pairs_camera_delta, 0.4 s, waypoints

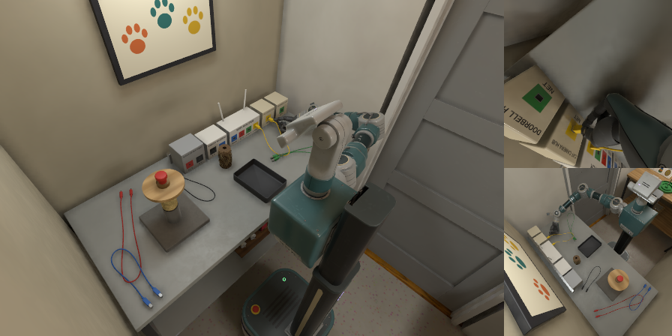R 127 -252 1505, -94 -26 21, -4 72 69, 0, tips 15 42 124, 17 53 126, 6 44 68, -10 41 60, -21 40 55. Base. Camera 961, 2 -69 -73

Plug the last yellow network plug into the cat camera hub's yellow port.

position x=-5 y=-4 z=+1 rotation rx=+0.1 ry=-0.1 rz=+0.1 thumb thumb_x=+3 thumb_y=+23 thumb_z=-10 index index_x=+4 index_y=-23 index_z=-11 middle middle_x=+0 middle_y=+0 middle_z=-4 ring ring_x=+0 ring_y=+1 ring_z=-3 little little_x=+0 little_y=+1 little_z=-3 | base forward=+0 left=+0 turn_left=+0.0
